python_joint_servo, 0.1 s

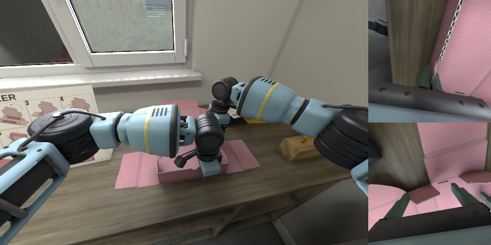R joints 125 18 -91 65 94 -88 -53, 636 -113 61, -2 6 -100, -99 -16 1, 104. L joints 122 6 -93 93 87 -82 9, 461 -65 25, 1 -8 -100, 98 20 -1, 2. Torso joints 292. Base. Camera 232 4 444, 78 3 -63, 3 -100 0
right.servo_j([2.182, 0.317, -1.595, 1.126, 1.645, -1.530, -0.928])
right.gripper.move(0.104)
left.servo_j([2.129, 0.103, -1.632, 1.625, 1.522, -1.425, 0.160])
left.gripper.move(0.002)
torso.move(0.292)
base.move(0.000, 0.000, 0.000)

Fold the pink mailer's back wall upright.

right.servo_j([2.190, 0.329, -1.585, 1.146, 1.683, -1.593, -0.924])
right.gripper.move(0.102)
left.servo_j([2.111, 0.091, -1.653, 1.600, 1.500, -1.412, 0.178])
left.gripper.move(0.000)
